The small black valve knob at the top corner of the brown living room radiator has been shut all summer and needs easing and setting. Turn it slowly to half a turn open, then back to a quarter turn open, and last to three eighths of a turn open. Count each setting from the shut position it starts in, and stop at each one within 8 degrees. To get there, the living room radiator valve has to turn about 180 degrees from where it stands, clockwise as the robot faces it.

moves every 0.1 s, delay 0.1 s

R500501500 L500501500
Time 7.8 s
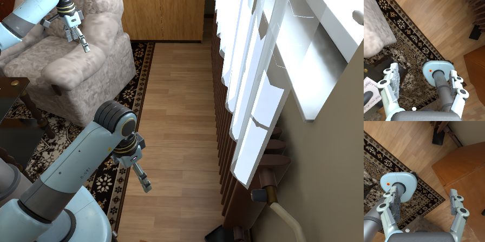C549 R464652337500600500568500427104e414608275 L392638479500600500568500427104e336607427

R500503500 L500503500
R500508500e502506499 L500508500e501506501
R499515500e502513499 L500515500e501514501
R499521500e502519499 L499522499e501521501
R500526500e501521500 L500526500e500522500
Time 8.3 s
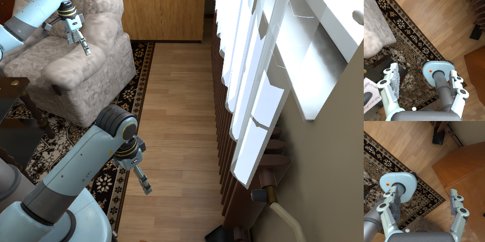C549 R464657337500600500568500427104e414611275 L392642479500600500568500427104e336610427

R500528500e500522500 L500528500e500523500
R500526500e501521499 L500525500e501522501
R500523500e502520499 L499523499e501522501
R500522500e503520498 L500522500e501522501
R500522500e503521498 L500523500e501522501
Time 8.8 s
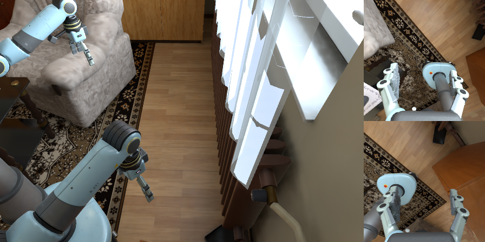C549 R464669337500600500568500427104e413622276 L392655479500600500568500427104e336622426

R500522500e503521498 L500523500e501522501
R500524500e502520499 L500524500e501522501
R499523500e502520499 L500523500e501522501
R499523500e503520498 L500522500e501522501
R500522500e503520498 L500521500e501522501
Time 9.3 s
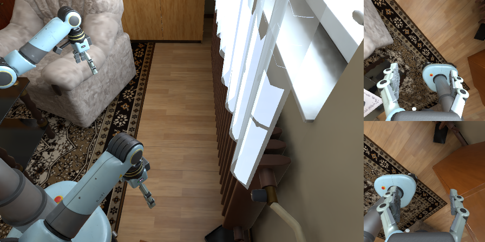C549 R464681337500600500568500427104e414633275 L392667479500600500568500427104e336634426

R500522500e503520498 L500522500e501522501
R500520500e504519498 L500520500e502522502
R500515500e507518496 L500516500e503522503
R500508500e506510497 Le502513502
hold
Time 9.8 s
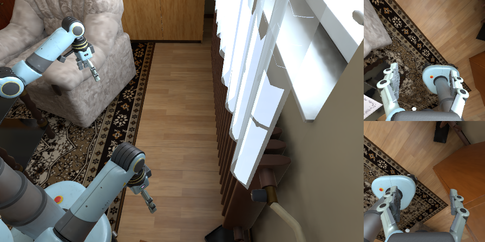C549 R464690337500600500568500427104e415643274 L392676479500600500568500427104e336645427

R500501500
hold
hold
R501502500500500499479
R507502501502498497500
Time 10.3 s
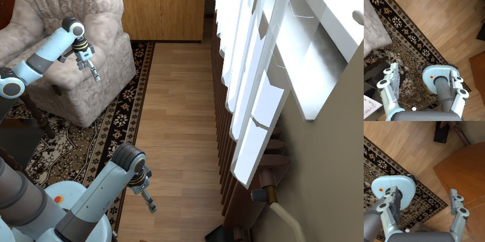C549 R464690337500600500568500427104e415644274 L392676479500600500568500427104e336646427

R515502502504496493461
R526503503506494489500
R532504504507492486500
R536504505508490484500
R536504505509490483500
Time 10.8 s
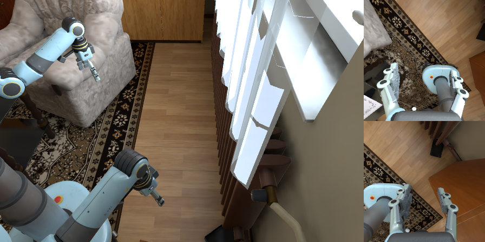C549 R475691339516598509575494434062e417642271 L392676479500600500568500427104e336646427

R537503504509491482500
R537502504509491482500
R537501505509491482500
R537500505509491483500
R537501505509491483500
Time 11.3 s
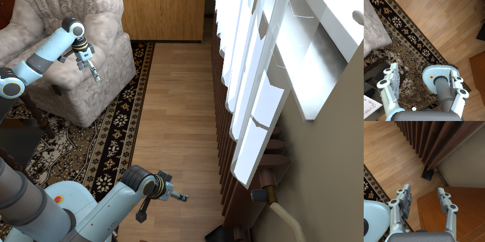C549 R494692342541587528581480445062e419637264 L392676479500600500568500427104e336646427

R536501504509490483500
R535501504509490483500
R534501503509491483500
R533501503509492482500
R532500502508494481500
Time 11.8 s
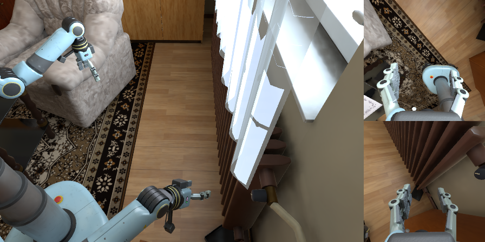C549 R512692344557567549581464454062e421636264 L392676479500600500568500427104e336646427

R531499501507496480500
R528498500506498480500
R523498498504501482500
R519498497502504485500
R516498498502504487500
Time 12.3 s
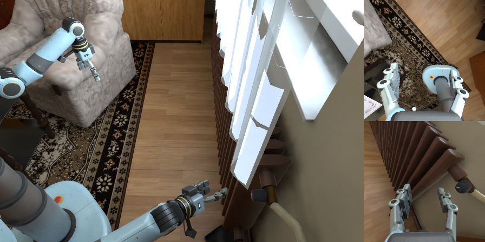C549 R525690344572540557569444453062e421640270 L392676479500600500568500427104e336646427

R517498498501506486500
R519498496500509484500
R519497494498512484500
R517496492496515485500
R513497491495517487500
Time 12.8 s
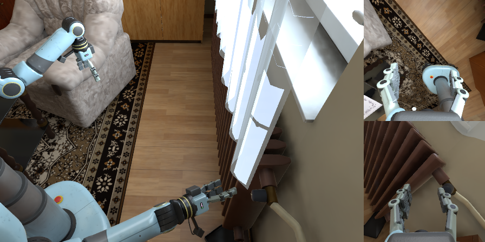C549 R534687343587520545545429445062e420644279 L392676479500600500568500427104e336646427

R509497491494518489500
R507496491493518491500
R506496490493519492500
R505495490493518493500
R504495491494517494500
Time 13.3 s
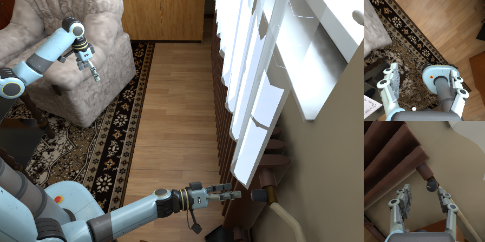C549 R538684338599506515514418445062e418649290 L392676479500600500568500427104e336646427

R503495493495514495500
R502497495496511496500
R501499498498507498500
hold
hold
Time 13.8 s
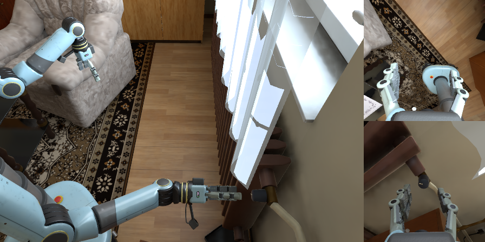C549 R539681336600500496498413450062e419650299 L392676479500600500568500427104e336646427

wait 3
R500502500
hold
R500502500
hold
hold
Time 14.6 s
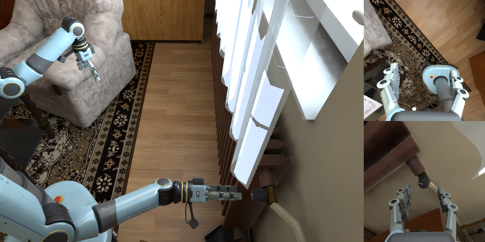C549 R539682336600500496498414450062e419650300 L392676479500600500568500427104e336646427

R511502499
R523503499
R533503499500499499500
R534503499
R529501498
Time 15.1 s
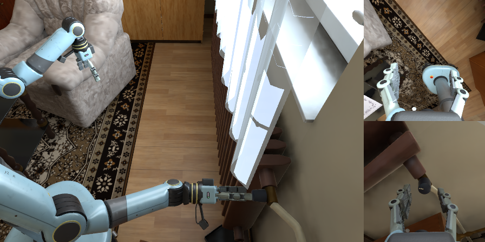C549 R549682335600499497498414450062e426648304 L392676479500600500568500427104e336646427

R521501499
R511502499
hold
hold
R501502500499500500460
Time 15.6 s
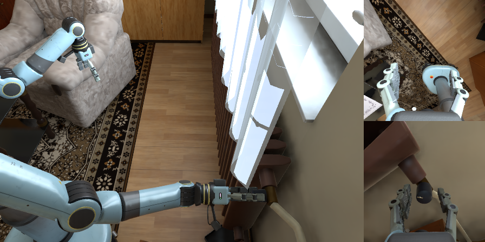C549 R556682335600500497498414450062e435643311 L392676479500600500568500427104e336646427

R501502500499500500460
R501502500500500500460
R500501500500500500460
R500501500500500500462
hold
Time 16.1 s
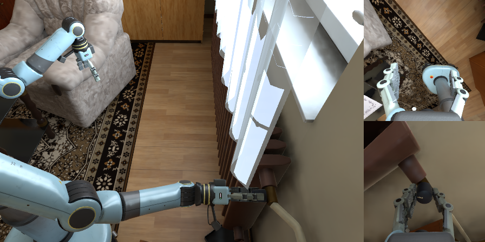C549 R556682335600500496498413450037e435643311 L392676479500600500568500427104e336646427

hold
hold
R500502500502500500500
R500502500506500500500
R500502500511500500500
R500501500516500499500
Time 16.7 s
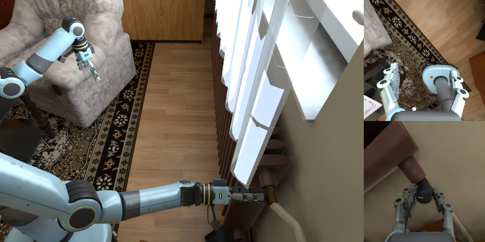C549 R556682335600500496498416446037e435643311 L392676479500600500568500427104e336646427

R500501500519500499500
R500501500521500499500
R500501500521500499500
R500501500520500499500
R500501500520500499500
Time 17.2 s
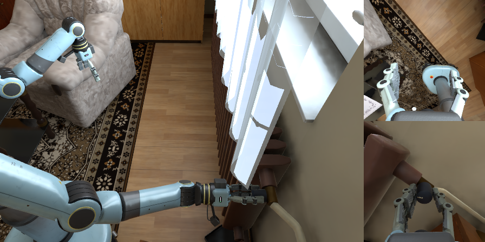C549 R556682335600500496497437422037e435643311 L392676479500600500568500427104e336646427

R500501500520500499500
R500501500520500499500
R500501500520500499500
R500501500521500499500
R500501500521500499500
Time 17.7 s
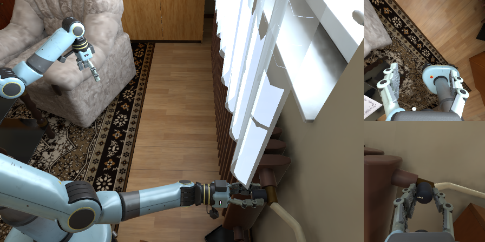C549 R556682335600500497497467406037e435643310 L392676479500600500568500427104e336646427

R500501500520500499500
R500501500519500498500
R500501500520500498500
R500501500520500499500
R500501500520500499500
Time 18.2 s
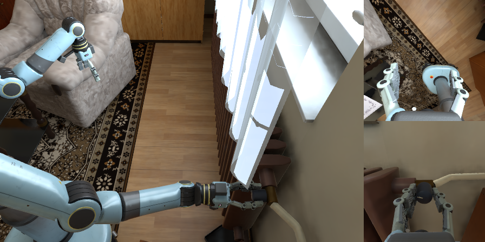C549 R556682335600500497497501400037e435643311 L392676479500600500568500427104e336646427

R500501500520500499500
R500501500520500499500
R500501500520500499500
R500501500520500499500
R500501500520500499500
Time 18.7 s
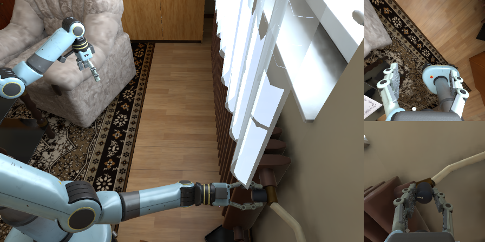C549 R556682335600500497497535406037e435643310 L392676479500600500568500427104e336646427

R500501500520500499500
R500501500520500499500
R500501500520500499500
R500501500520500499500
R500501500520500499500
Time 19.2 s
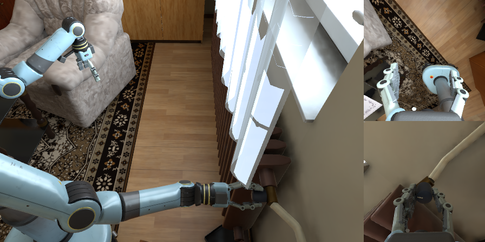C549 R556682335600500497498564424037e435643310 L392676479500600500568500427104e336646427

R500501500519500499500
R500501500519500499500
R500501500520500499500
R500501500520500499500
R500501500520500499500
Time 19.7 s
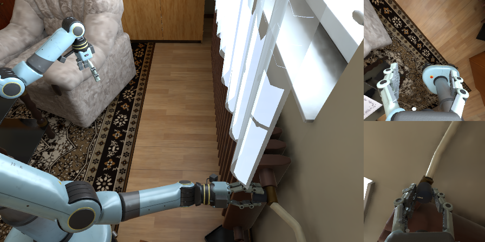C549 R556682335600500497499586449037e435643310 L392676479500600500568500427104e336646427

R500501500520500499500
R500501500520500499500
R500501500520500499500
R500501500520500499500
R500501500520500499500
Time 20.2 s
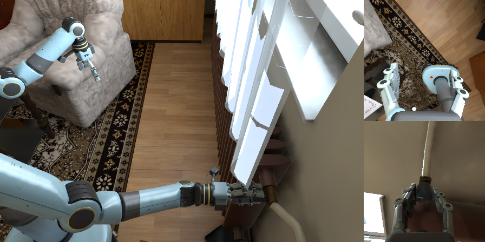C549 R556682335600500497500598481037e435643310 L392676479500600500568500427104e336646427

R500501500520501499500
R500501500520501499500
R500501500520500498500
R500501500520500498500
R500501500519500499500
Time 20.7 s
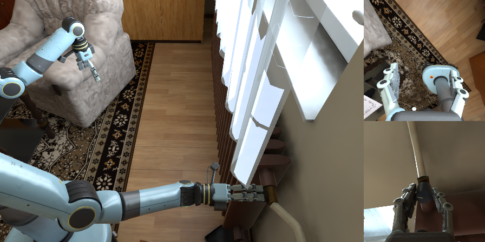C549 R556682335600500497501599516037e435643311 L392676479500600500568500427104e336646427

R500501500519500499500
R500501500520500499500
R500501500518500499500
R500501500514500499500
R500501500509500499500
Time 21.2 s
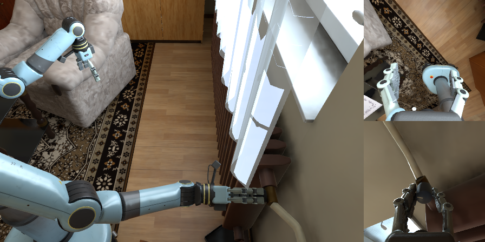C549 R556682335600500497502589546037e435643311 L392676479500600500568500427104e336646427

hold
hold
R500501500501500500500
hold
hold
hold
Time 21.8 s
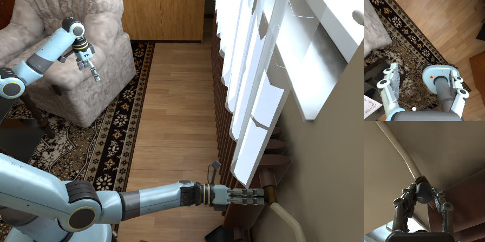C549 R556682335600500497502586551037e435643311 L392676479500600500568500427104e336646427

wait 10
R500501500498500500500
R500501500494500500500
R500501500489500500500
R500501500484500500500
R500501500481500500500
R500501500479500500500
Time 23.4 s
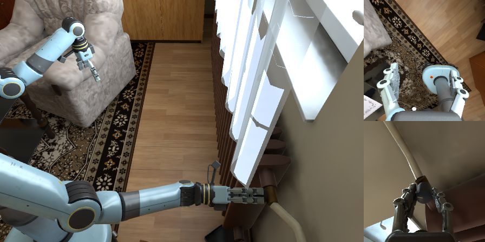C549 R556682335600500497501592540037e435643310 L392676479500600500568500427104e336646427

R500501500479500500500
R500501500479500500500
R500501500479501500500
R500501500480501500500
R500501500480500501500
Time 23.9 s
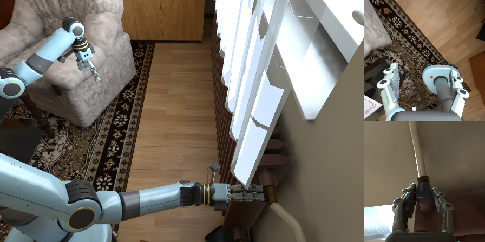C549 R556682335600500497500600506037e435643311 L392676479500600500568500427104e336646427

R500501500480500501500
R500501500480500501500
R500501500480500501500
R501501500480500501500
R501501500480500501500
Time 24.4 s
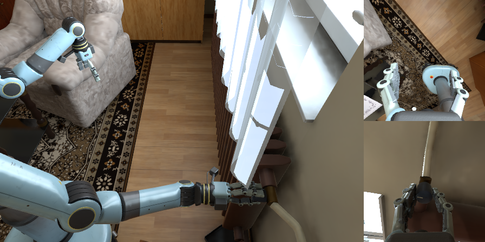C549 R556682335600500497499596472037e435643310 L392676479500600500568500427104e336646427

R501501500480500500500
R500501500480500500500
R500501500480500501500
R500501500479500501500
R500501500479500501500
